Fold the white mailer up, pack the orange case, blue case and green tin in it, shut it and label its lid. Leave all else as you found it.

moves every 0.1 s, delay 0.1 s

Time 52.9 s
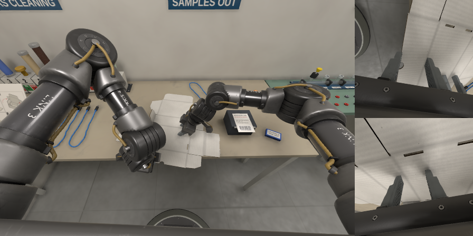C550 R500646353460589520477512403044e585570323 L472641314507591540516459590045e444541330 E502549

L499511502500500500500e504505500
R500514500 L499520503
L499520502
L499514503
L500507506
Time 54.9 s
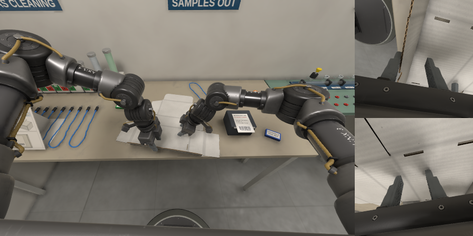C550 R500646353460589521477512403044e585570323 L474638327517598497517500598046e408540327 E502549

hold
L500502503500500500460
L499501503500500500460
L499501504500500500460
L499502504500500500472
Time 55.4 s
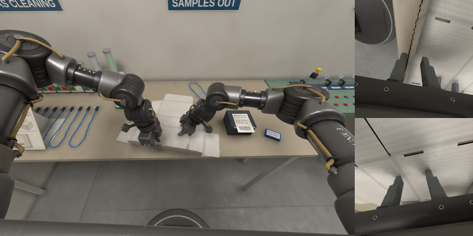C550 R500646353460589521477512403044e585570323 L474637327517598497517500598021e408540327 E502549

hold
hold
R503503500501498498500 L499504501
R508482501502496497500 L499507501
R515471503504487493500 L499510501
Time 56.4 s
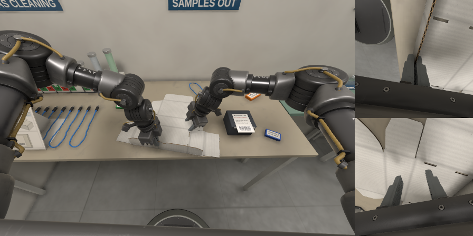C550 R511638355471595514535524409045e586557324 L474637327518598498517499598003e408540327 E502549

R527504510505452485500e489477503
R527504510503451486500e487479503
R525504510502454488500
R521503510501461491500
R514504507500473494500
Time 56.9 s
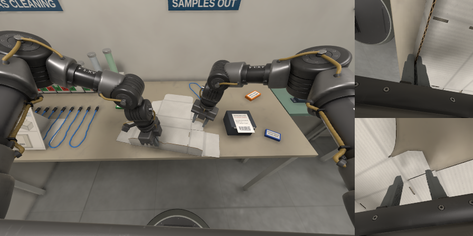C550 R524640359487599504593514466045e580547326 L474638327518598498517499598003e408540327 E502549

R507503504499487497500
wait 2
R500501502500500500500
R500503502
R500512503 L499514500
R500522503
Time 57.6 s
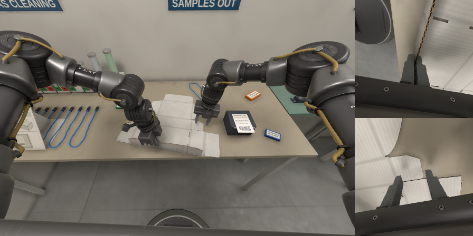C550 R527640360490600502598510482045e578545326 L474638327518598498517499598003e408540327 E502549

R500524503 L499513501
R500519503
R498511503
R495506503 L499513500
R493504503
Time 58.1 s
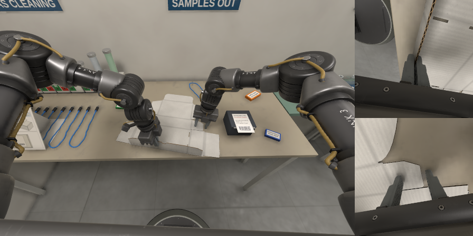C550 R527648361490600502598510482045e576551326 L474638327518598497517499598003e408540327 E502549

R491504504
R492502503
R494500503
R497499502
R497495502
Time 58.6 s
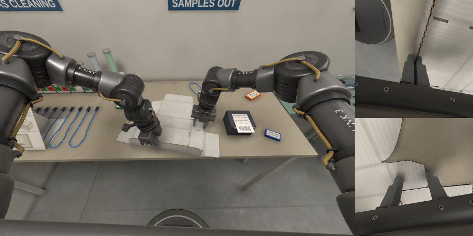C550 R525648361492600502598509482046e574551327 L474638327518598498517499598003e408540327 E502549

R495488503501500506500
R493480503502500512500
R489476504503500516500
R486475504503499518500
R482477505503499519500
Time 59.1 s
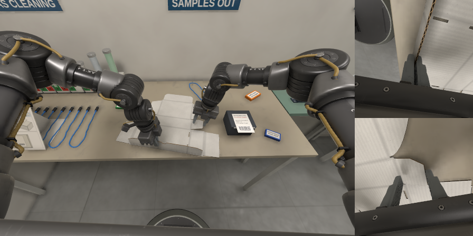C550 R524641362480598504596521482046e582548325 L474638327518598498517499599003e407540327 E502549

R478480505503500518500
R475486506502500513500e509502497
R473492506501500508500
R471498507
R471504507
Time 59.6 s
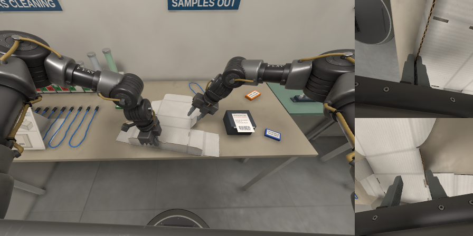C550 R515630363458591508589543484045e591547323 L474637328518598498517499599003e407540328 E502549

R473511507
R477517506
R481522505500500501500
R482519506
R483520504
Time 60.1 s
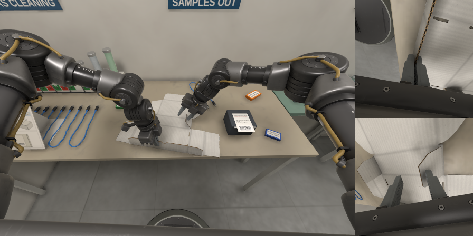C550 R503634365457590508588544484045e581551326 L474637327518598498517499599003e407540327 E502549

R485521504500500501500
R489519503
R494513503
R497493503
R499473501
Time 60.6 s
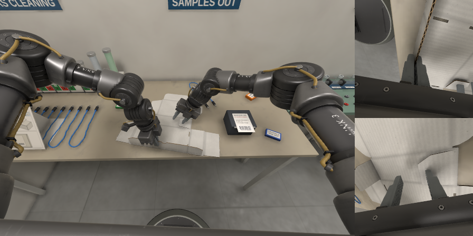C550 R497642366455589508588545485045e574557326 L474637327518598498517499599003e407540327 E502549

R503456496500502500500
R508452490498505500500e519466496
R512462481493515502500e528477494
R515478473488526503500e531490492
R517492467484536504500
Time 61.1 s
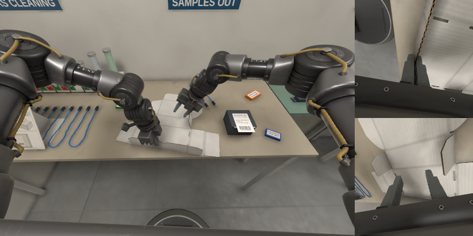C550 R499624362455589509586545476045e582546325 L474637327518598498517499599003e408540327 E502549

R518499464482541504500
R518501464481543505500
R518501463481544506500
R518502463481544507500e526508490 Le503508502
R518502462481544507500e523505490 Le503507502
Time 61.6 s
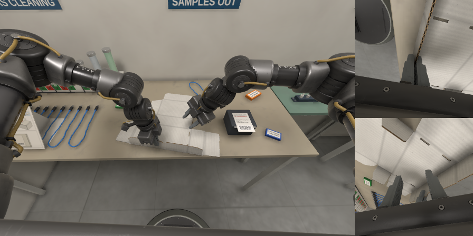C550 R508620344456589514544535417045e597549321 L474636327518598498517499599003e407539327 E502549

R518502462480544507500e521503490 Le503506502
R517503464481542508500e518504492
R515511470484536507500
R512523477487529505500
R507536487492517503500
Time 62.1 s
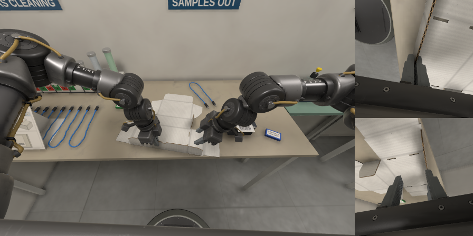C550 R517622325457588519474508404045e607552316 L474637327518598498517499599003e407539327 E502549

R504542498
R509535514499499500500
R514521528500496500500
R506509535500492500500
R490504536500487500500
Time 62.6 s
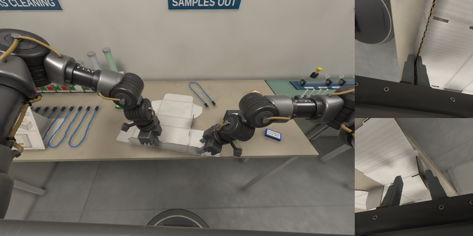C550 R521637326457588518462500408045e612565312 L474637327518598498517499599003e407539327 E502549

R475501533500485500500e474495516
R467501527500485500500e467495519
R464502516500484500500e463496519
R464502506500483500500
R468501497500485500500
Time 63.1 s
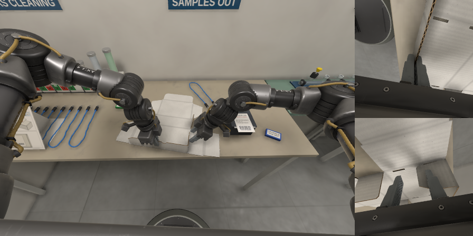C550 R511638339454588507485500401045e601564318 L474637327518598498517499599003e408539327 E502549

R474502491500487500500
R481502488500489500500
R487502488500492500500
R493501492
hold
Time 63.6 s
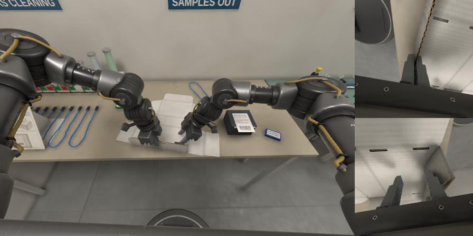C550 R499638335454589497507500400045e590564323 L474637327518598498517499599003e408539327 E502549

hold
R500501502499499501500
hold
hold
R500501501
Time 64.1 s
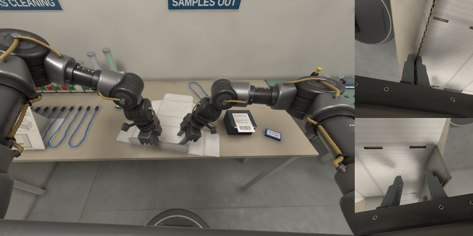C550 R498638334453588496509500400045e589564323 L474637327518598498517499599003e408539327 E502549

hold
hold
R499502502
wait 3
R502490507
R504481512
R504483512
hold
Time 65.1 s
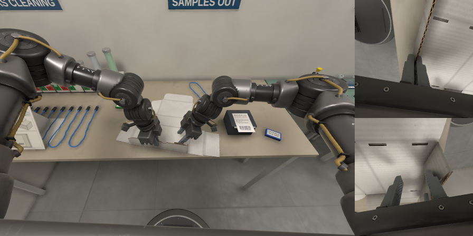C550 R499635335453588496509500400045e590562323 L474637327518598498517499599003e408539327 E502549

hold
hold
hold
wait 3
R507486512499501498525
R515473522498503495500
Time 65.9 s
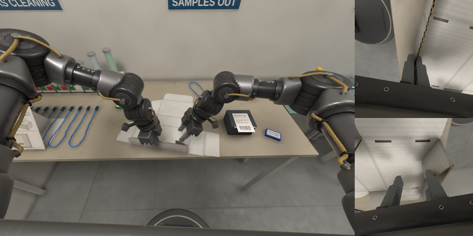C550 R499633337453588496509500400045e590560323 L474637327518598498517499599003e408539327 E502549

R523476536495506487500 L499514500
R526492544491509479500e458463511
R527502549490511475500e436465511
R526507549491512474500e426471508
R521517539494510479500e429483503
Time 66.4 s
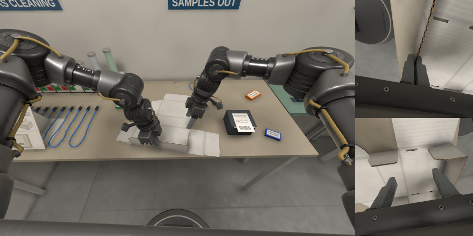C550 R510626353475596491497489401070e577545326 L474637327518598498517499599003e408539327 E502549

R515527529497507484500
R509534516499504491500
R504534507
R501524499
R499509496
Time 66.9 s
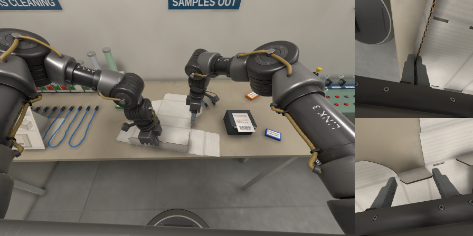C550 R516637364496599486483485403070e554547327 L474637327518598498517499599003e408539327 E502549

R498497493
R498490491
R497487487500500500500
R496486483501499500500
R495487478501499500500
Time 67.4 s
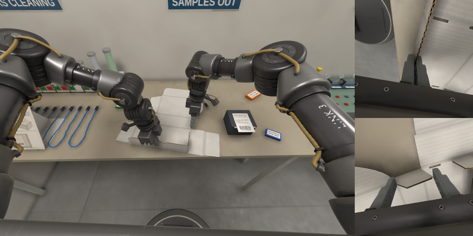C550 R516636360496599488483487402071e558545327 L474637327518598497517499598003e408539327 E502549

R495489475501500500500
R494495473501500500500
R494499472501499499500e511495499
R494504472502499499500e508497499
R495509473502500499500
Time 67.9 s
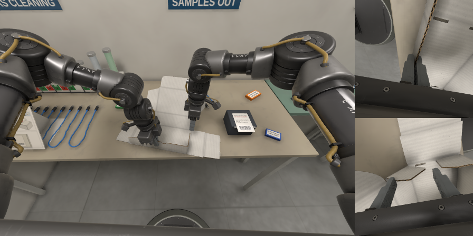C550 R514629350497600495483494402071e566539327 L474637327518598497519500598003e407539327 E502549

R495514475502500500500
R496517479501500500500 L500512502
R498519487 L500507502499499501500
R500518496 L501502502
R501517500497500500500 L501501502
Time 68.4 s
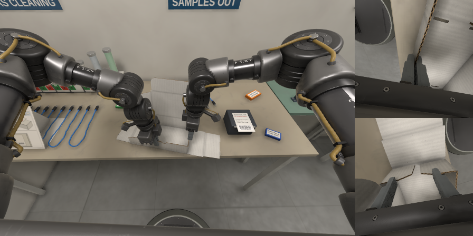C550 R512630340498600503482503402069e569539327 L474636327518598498519499598003e408539328 E502549

hold
hold
R501515500 L501500503499499501540
R501513499 L501500503499499501540
L501500503500499500540
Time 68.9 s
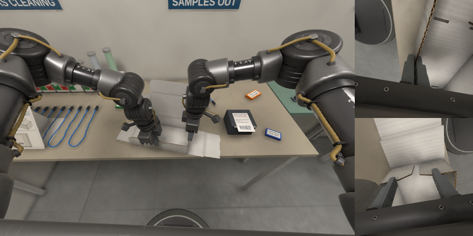C550 R512630339498600503482503402068e569539327 L474636327517598497518500598003e408539328 E502549

L499497502500500500533
L497482502500499499500
L492467504499498498500
L479470508499495493500e459482483
L464482512499492489500
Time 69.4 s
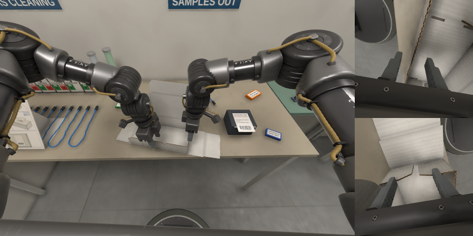C550 R511630338498600502482502402069e569539326 L473629327519598498517499599045e405534325 E502549

L452493514499489485500
L449498515498489484500
L454506514498490485500
L463514513499492488500
L478528508499495493500e475523481
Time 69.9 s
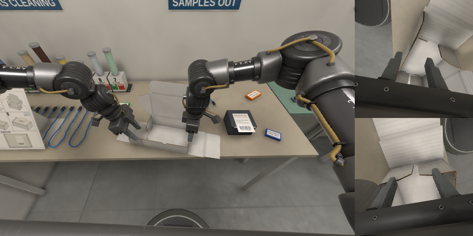C550 R512631338498600502482502402069e569540327 L452625333541591501500499600045e372540308 E502549

L490536507e494520497
L496531519499501499500
L497520533500504500500
L508509535500509500500
L523504529500513501500
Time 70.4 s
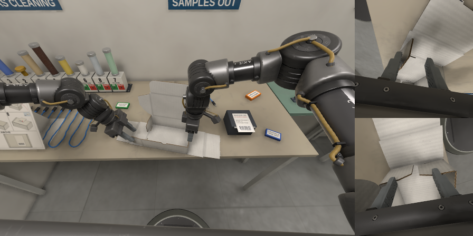C550 R512631338498600502482502402069e569540327 L445637340547588501498500600045e368549306 E502549

L535502521500514500500
L540501513500515500500
L539502502500516500500e537496523
L535502492500516500500
L527503485500515500500
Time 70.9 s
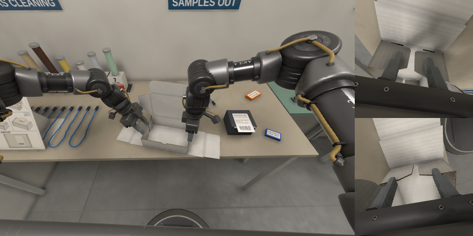C550 R512631338498600502482502402069e569540326 L460638348546588489523500597045e386548319 E502549

L520502482500513500500
L513502482500511500500
L508500485500509500500
L503491497
L499480509500503500500
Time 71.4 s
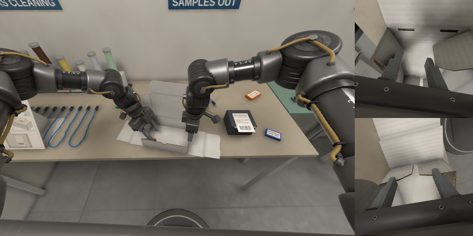C550 R512631338498600502482502402069e569540327 L469638340542588480543500590045e394547323 E502549

L487470515505506503500
L473468514510514506500
L453478516517525511500e498457491
L440492519521534515500e499462491
L437505521521540515500e493481492
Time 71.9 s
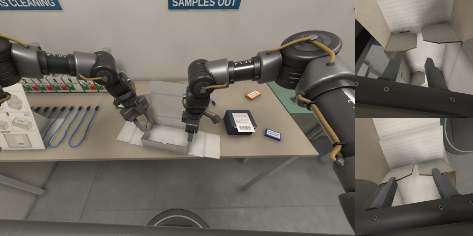C550 R511631338498600502482502402069e569540327 L459626344532594485561492579045e392533320 E502549

L443513520517544513500e487501494
L452524517512547508500e485518497
L462531514508549504500e485524498
L473531511505544501500e486525498
L480526508504535500500e489523498
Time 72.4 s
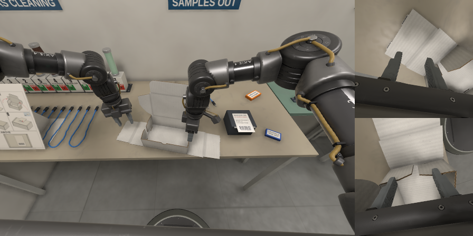C550 R512631338498600502482502402069e569540327 L433633352510600498599491513045e387534318 E502549

L489516505502520499500e495513499
Le497506499
L500501503500502500500
hold
L501501502
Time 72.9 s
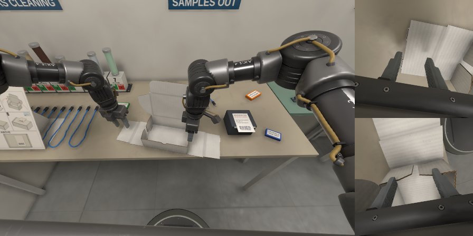C550 R512631338498600502482502402069e569540327 L428639354510600498598490480045e384540317 E502549

hold
hold
L501502502
hold
L500502503
L500502503
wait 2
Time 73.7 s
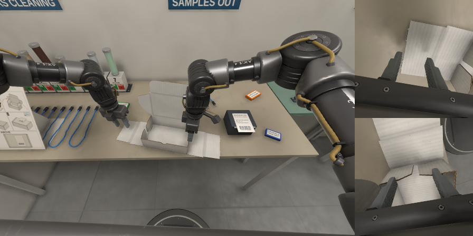C550 R512631338498600502482502402069e569540327 L428639354509600498598490480045e384540317 E502549

L500512501
L500522501
L500525501
L500519501500499500500
L502511500
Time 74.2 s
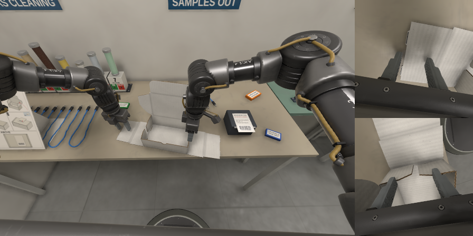C550 R512631338498600502482502402069e569540326 L428646354509600498598490480045e385544318 E502549

L505505501
L508504500
L510504500
L509502500
L506500500
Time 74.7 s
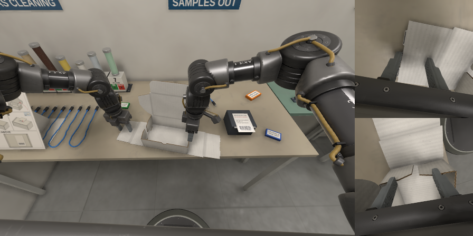C550 R512631338498600502482502402069e569540327 L430647354508600499598492481046e386545319 E502549

L505498501
L505495501499501497500
R501513500498499500500 L507487501498501493500
L509479500497500488500
L513474500497500484500
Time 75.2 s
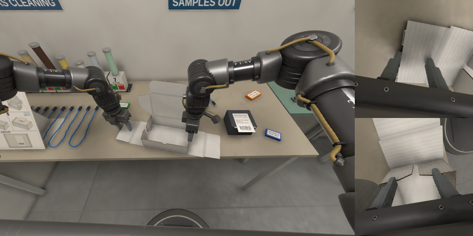C550 R512631338498600502482502402069e569540326 L430644353512599498597487481047e385544318 E502549

L517473499496500482500
L522475498496501481500
L525478497496501481500e484500489
L519488498497501486500
L511497500
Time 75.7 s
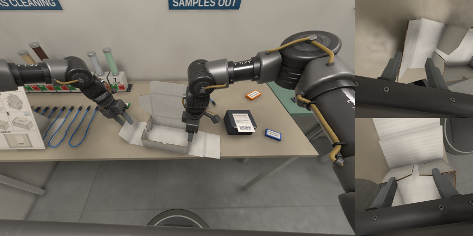C550 R512631338498600502483501402069e569540327 L437631352538592493590461482046e376542312 E502549

hold
hold
hold
L497499503499500493500
L490496505497500486500
L480505507497500483500
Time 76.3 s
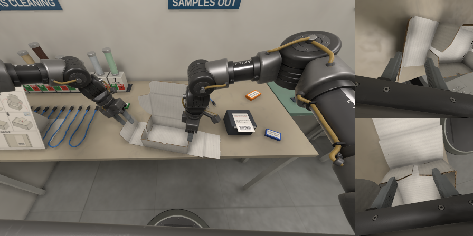C550 R511631338498600502483501401069e568540327 L437630352543590491588456483045e374542310 E502549

L474518508497500484500
L477532506497500485500
L487535504497500486500
L505526499497500490500
L522511494498500494500
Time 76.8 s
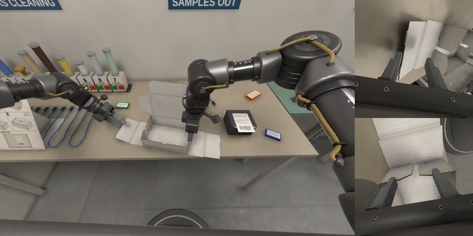C550 R511631338498600502483501401069e569540326 L428639354566574487573433485045e368555306 E502549

L533501493
L533498493
L525491496
L516483498
L512474500502498500500
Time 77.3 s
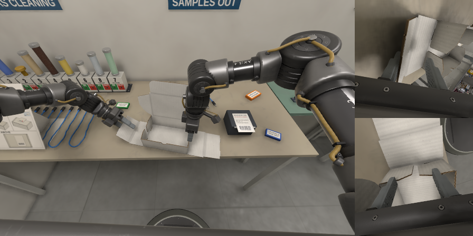C550 R511631338498600502483501401069e568540326 L440640350569571486569429486045e369559307 E502549

L516469499503497499500
L523466498504496499500e491484493
L529468496504496499500
L534473495505495499500
L539479494505495498500
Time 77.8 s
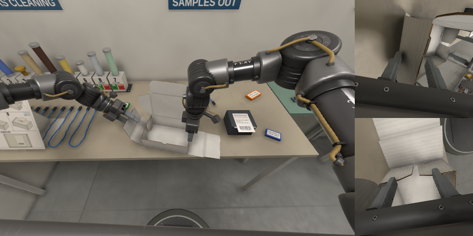C550 R512631338498600502483501401069e569540327 L449625349570571494570430486045e366552304 E502549

L542489493504495498500
L541500493503496499500
L533517495502498503500
L520526498502499506500
L498511502501500504500
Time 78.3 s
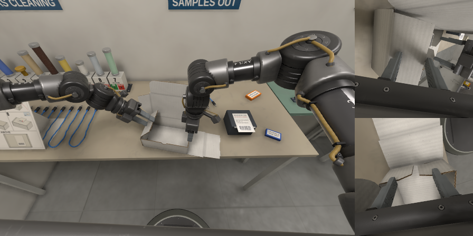C550 R511631338498600502483501401069e569540327 L468621345570571504571431486045e370553308 E502549

L476489505499501499500
L451480511497501496500e470486475
L434485514496502495500e469488470
L428499517496503497500e478493475
L432514516496504499500e487498486
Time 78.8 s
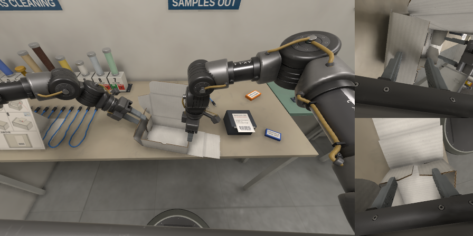C550 R511631338498600502483501401069e569540327 L453619347571571502570430486045e363551301 E502549

L445530514496503500500
L462540510497502501500
L491541504
L515533499
L534512495
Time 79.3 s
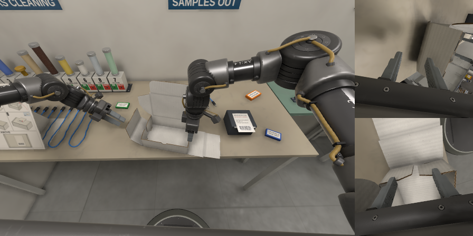C550 R512631338498600502483501401069e569540326 L431631352571570495569429486045e361554299 E502549

L543493493502499501500
L547485492504497503500
L547489492507495508500
L544499492510495521500e526482525
L540505494514495535500e554467545
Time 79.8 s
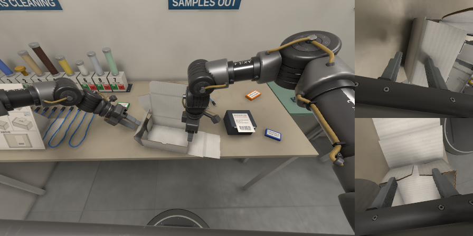C550 R511631338498600502483501401069e569540327 L450631348568574501573433485045e365556303 E502549

L531507498517497544500
L521508505518498545500e602469555
L510513514518498531500e578491536
L503521521517498515500e543512518
L497526524516499504500
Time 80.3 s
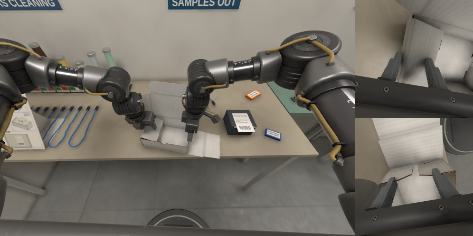C550 R511631338497600502483501401069e568540327 L464633347513595528598493480046e399542325 E502549

L495525524514500501500
L493519518510500500500
L491513510
L493507504
hold
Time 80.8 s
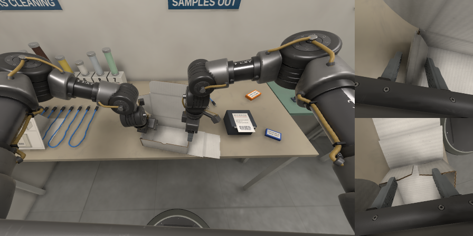C550 R511631338498600502483501401069e568540326 L462642355510588546598500480045e400551326 E502549

hold
hold
L499502502499500501460
L499502502499500501460
L500502502500500501460
L499502502500500500460
